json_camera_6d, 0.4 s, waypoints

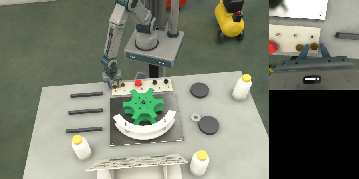R -129 -23 1609, 7 61 79, -98 20 -7, 42. Base. Camera 1259, -7 -61 -79
{"arm": {"position": [-0.129, -0.023, 1.609], "rotation": [0.198, 0.766, -0.612, -0.978, 0.198, -0.068], "gripper": 0.042}, "base": [0.000, 0.000, 0.000]}

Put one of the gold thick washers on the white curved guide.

{"arm": {"position": [-0.128, -0.022, 1.612], "rotation": [0.204, 0.764, -0.612, -0.976, 0.203, -0.073], "gripper": 0.042}, "base": [0.000, 0.000, 0.000]}
